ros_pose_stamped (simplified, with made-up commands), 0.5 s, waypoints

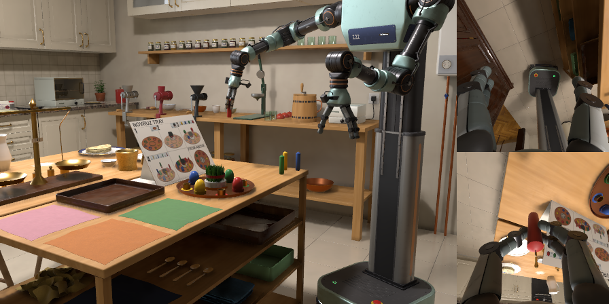R 408 -603 1067, 16 -14 -98, 65 76 -1, 13, tips 0 -15 145, 12 16 146, -12 14 146. L 511 175 1028, 0 0 -100, 0 -100 0, 126, tips 0 75 145, 12 -74 147, -12 -74 147. Base. Camera 1660 1176 1226, -56 -81 -18, -82 57 0
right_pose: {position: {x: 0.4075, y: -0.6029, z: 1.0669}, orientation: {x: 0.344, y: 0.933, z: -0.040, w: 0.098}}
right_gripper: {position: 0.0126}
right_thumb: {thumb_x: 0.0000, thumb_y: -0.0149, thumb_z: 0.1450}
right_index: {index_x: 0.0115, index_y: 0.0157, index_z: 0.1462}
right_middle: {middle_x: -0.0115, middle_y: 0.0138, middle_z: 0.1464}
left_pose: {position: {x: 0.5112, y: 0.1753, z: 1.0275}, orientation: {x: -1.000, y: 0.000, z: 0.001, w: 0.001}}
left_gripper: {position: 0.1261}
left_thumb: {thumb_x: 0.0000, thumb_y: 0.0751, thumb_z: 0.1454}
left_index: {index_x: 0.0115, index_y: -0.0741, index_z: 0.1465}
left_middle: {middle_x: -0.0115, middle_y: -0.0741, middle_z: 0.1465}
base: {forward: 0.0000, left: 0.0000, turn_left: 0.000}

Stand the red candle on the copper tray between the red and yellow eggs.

right_pose: {position: {x: 0.4034, y: -0.4103, z: 1.0094}, orientation: {x: 0.198, y: 0.975, z: -0.021, w: 0.103}}
right_gripper: {position: 0.0000}
right_thumb: {thumb_x: 0.0000, thumb_y: -0.0058, thumb_z: 0.1414}
right_index: {index_x: 0.0115, index_y: 0.0079, index_z: 0.1433}
right_middle: {middle_x: -0.0115, middle_y: 0.0067, middle_z: 0.1441}
left_pose: {position: {x: 0.5114, y: 0.1751, z: 1.0277}, orientation: {x: -1.000, y: 0.000, z: 0.001, w: 0.000}}
base: {forward: -0.0001, left: -0.0001, turn_left: 0.000}
